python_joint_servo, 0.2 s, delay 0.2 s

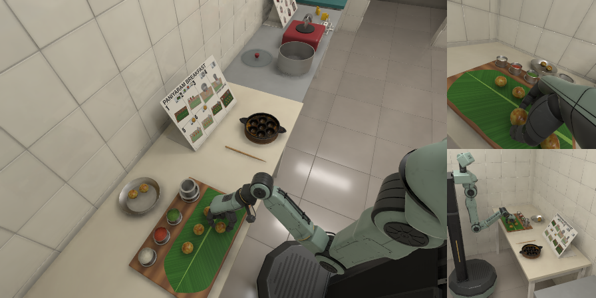R joints 8 -3 130 27 -94 -3, 490 77 50, -7 34 -94, 98 20 0, 23, tips 20 26 149, 20 84 150, 8 53 76, -14 51 68. Torso joints 580. Base. Camera 305 324 950, 31 -51 -80, -88 -46 -4
arm.servo_j([0.137, -0.054, 2.264, 0.477, -1.636, -0.048])
arm.gripper.move(0.023)
arm.move_thumb(0.020, 0.026, 0.149)
arm.move_index(0.020, 0.084, 0.150)
arm.move_middle(0.008, 0.053, 0.076)
arm.move_ring(-0.014, 0.051, 0.068)
torso.move(0.580)
base.move(0.000, 0.000, 0.000)

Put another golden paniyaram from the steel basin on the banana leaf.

arm.servo_j([0.137, -0.065, 2.242, 0.477, -1.610, -0.065])
arm.gripper.move(0.008)
arm.move_thumb(0.021, 0.034, 0.147)
arm.move_index(0.021, 0.076, 0.149)
